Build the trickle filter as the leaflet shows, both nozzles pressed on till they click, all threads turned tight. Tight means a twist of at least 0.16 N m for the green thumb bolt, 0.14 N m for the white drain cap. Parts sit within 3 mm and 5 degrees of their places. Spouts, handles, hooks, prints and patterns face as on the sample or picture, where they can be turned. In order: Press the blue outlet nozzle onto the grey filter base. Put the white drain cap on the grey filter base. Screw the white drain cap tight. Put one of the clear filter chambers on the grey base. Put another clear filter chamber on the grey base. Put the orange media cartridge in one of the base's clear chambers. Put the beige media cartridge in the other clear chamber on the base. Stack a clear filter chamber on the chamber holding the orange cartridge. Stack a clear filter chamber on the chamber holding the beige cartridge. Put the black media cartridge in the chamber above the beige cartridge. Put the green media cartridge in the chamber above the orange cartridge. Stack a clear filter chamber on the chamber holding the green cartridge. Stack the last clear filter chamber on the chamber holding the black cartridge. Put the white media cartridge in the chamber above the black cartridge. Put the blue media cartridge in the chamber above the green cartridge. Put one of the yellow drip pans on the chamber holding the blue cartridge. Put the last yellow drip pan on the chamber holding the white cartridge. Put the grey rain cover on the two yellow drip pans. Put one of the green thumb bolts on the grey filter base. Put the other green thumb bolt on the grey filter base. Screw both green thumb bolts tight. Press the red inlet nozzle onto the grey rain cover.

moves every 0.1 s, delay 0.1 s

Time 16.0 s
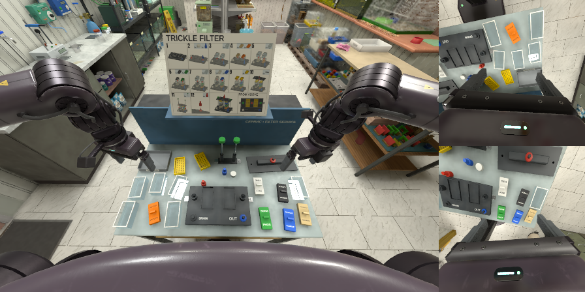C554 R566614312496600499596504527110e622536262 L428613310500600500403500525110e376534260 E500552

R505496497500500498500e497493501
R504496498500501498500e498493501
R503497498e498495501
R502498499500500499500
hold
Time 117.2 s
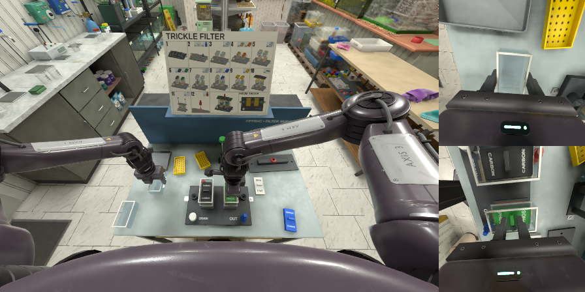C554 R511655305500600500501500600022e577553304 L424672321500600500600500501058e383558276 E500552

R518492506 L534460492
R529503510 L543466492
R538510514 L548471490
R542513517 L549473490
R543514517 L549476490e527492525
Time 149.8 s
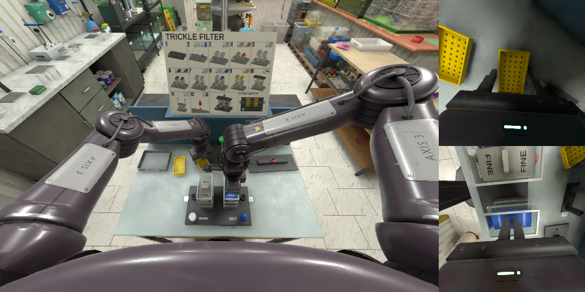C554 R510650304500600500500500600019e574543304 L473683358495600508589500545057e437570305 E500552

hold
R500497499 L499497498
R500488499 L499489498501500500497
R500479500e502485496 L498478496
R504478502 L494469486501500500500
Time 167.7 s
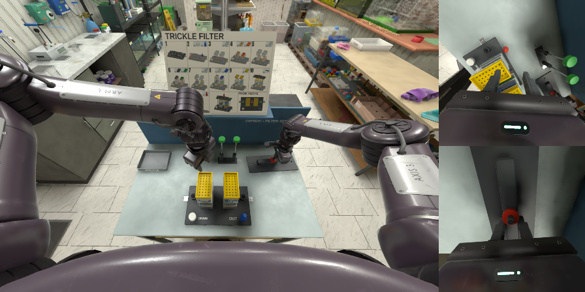C554 R577681355500600500493500600027e592567296 L484628322504599513549487586048e412537298 E500552

L499494511501483497500e502489498
L499494511502482497500e502494499
L500495511502482497500e501501501
L499495511502482496500e501503501
L499495510502482496500
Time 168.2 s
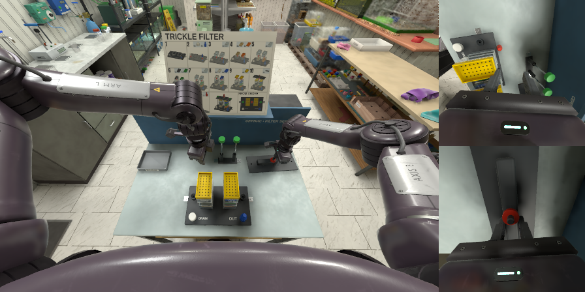C554 R577681355500600500493500600027e592567296 L484625329505598517516482597048e412534297 E500552

R499493499 L499494511502482496500
R499483499 L499494511501483496500
R497470498 L499494510501483495500
R493459494 L499495510502482495500
R487453490500501500500 L499494510502482495500
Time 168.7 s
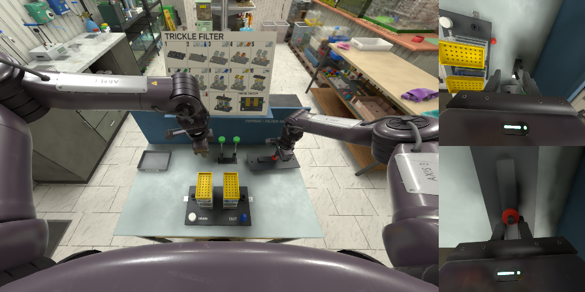C554 R575670354500600500493500600027e597560293 L483623335507597522480480596048e411536297 E500552

R481454485500501500500 L499494510501483495500
R474459481e507479495 L498495511501483495500e501502501
R469464479500501500500e503481497 L498495511501483495500e502500501
R466466477 L499494511501483495500
R466467476 L499494511501482495500
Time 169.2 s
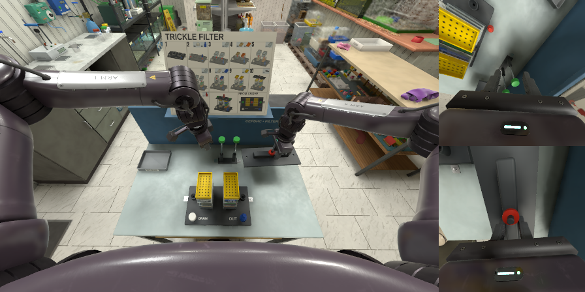C554 R561648344500600501495499600027e602549289 L483620342508596526448482583048e411536297 E500552

R466468476499501500500 L499495510501483494500
R466467477e492478503 L499495510502483494500
R465467477500501501500e487471504 L499494510502483494500
R465467476e485472504 L499493511501483494500
R464470475e482474505 L499494511501483494500
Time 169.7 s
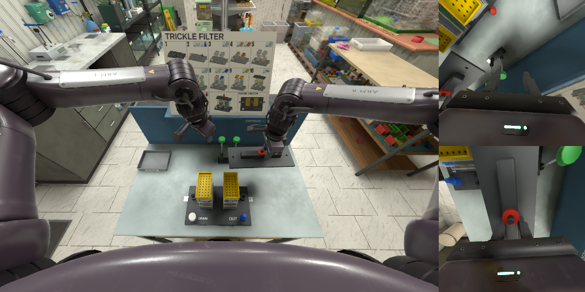C554 R543631332500600501497499600027e599537290 L483617349509595531422487561048e411538297 E500552

R463474474499501500500e481477506 L500496510501483493500
R461480473e479484508 L500498509501483493500
R459486472500501500500e477489510 L500500508501484494500
R458493471e471487511 L500502505500487495500
R458500470500501501500e468490512 L500503503500489495500
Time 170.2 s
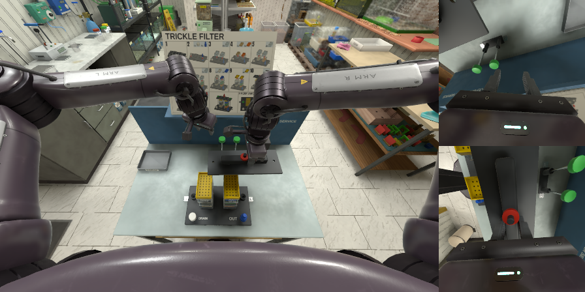C554 R522622317501600501498499600027e587527294 L484617354510593535406497534048e411540298 E500552

R460506471e469499513 L500504502501492496500
R463509474e469506514 L500504501
R470511479500501501500e472508512 L501503500500499500500
R479514485
R488514491 L501500499
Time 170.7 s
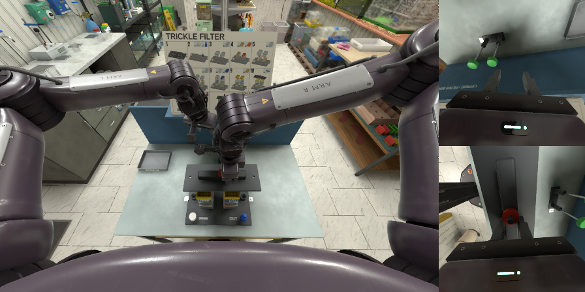C554 R504628305500600500500500600027e572529300 L484619356510593536404500527048e412542299 E500552

R496510495
R500506498500500500500
hold
hold
hold
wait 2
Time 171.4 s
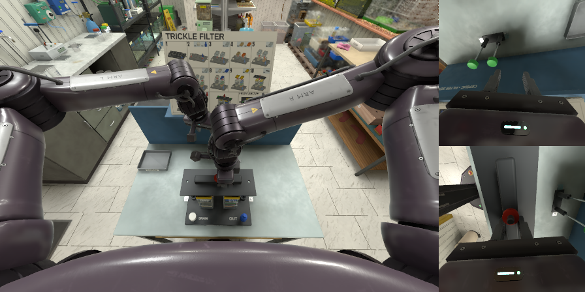C554 R503631304500600500500500600027e570531302 L484619356510593536404500527048e412542299 E500552

hold
hold
hold
hold
R502499499 L502499498
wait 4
R499503499
R499507500500501500500
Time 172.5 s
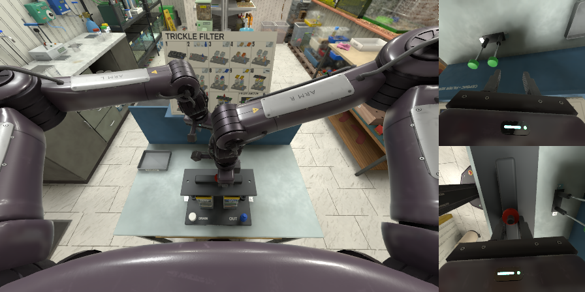C554 R503631304500600500500500600027e570531302 L484619356510593536404500527048e412542299 E500552

R500508500
R500507499
R500506499
R500505499
hold
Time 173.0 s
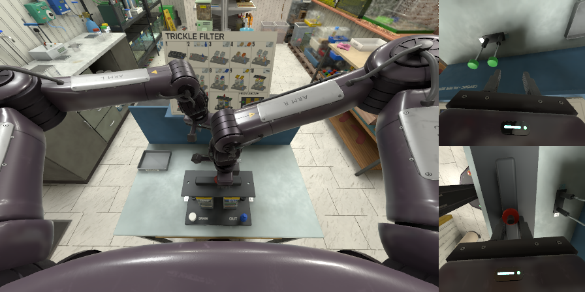C554 R503636305500600500501500600027e569534303 L484619356510593536404500527048e412542299 E500552

R501500498
hold
hold
R500500499500500500515
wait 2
R501499499500500500500
